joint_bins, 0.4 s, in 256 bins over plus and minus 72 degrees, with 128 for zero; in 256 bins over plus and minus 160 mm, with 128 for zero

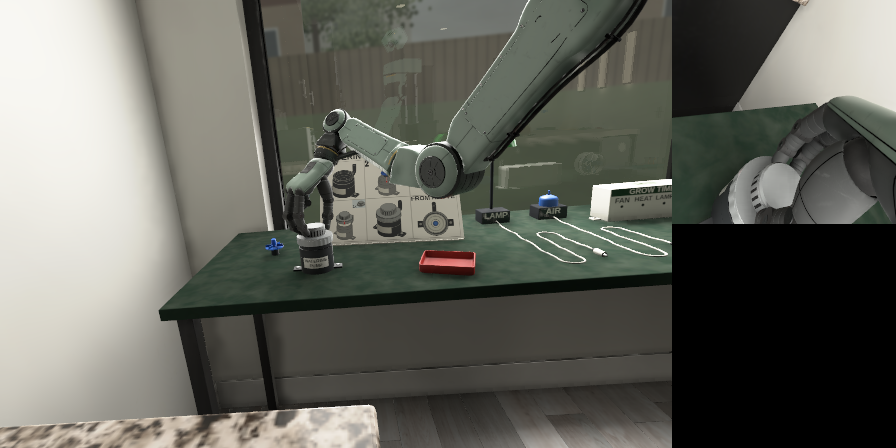R joints 15 36 77 39 -109 -76, 670 -28 892, 0 0 -100, 25 97 0, 46, tips 22 22 149, 31 86 150, 8 87 150, -14 52 68. Torso joints 614. Base. Camera 83 564 1104, 63 -73 -25, -77 -63 -9

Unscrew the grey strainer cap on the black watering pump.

128 129 126 128 128 125 103 130 95 138 130 145 132 128 145 134 128 128 128 128 128 128 128
